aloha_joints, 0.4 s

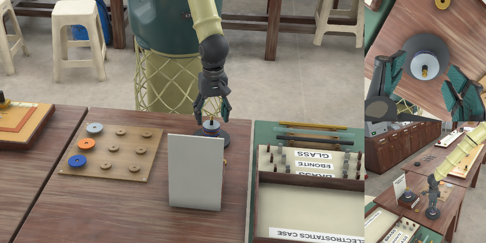R joints 138 -11 10 99 2 -38 13, 755 -42 98, 1 0 -100, 0 -100 0, 72. Torso joints 630. Base. Camera 1991 -374 935, -82 16 -56, 19 98 0
[2.413, -0.191, 0.176, 1.725, 0.032, -0.661, 0.231, 0.65, 0.630, 0.000, 0.000, 0.000]

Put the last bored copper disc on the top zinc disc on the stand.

[2.468, -0.117, 0.139, 1.770, 0.002, -0.683, 0.178, 0.65, 0.630, 0.000, 0.000, 0.000]
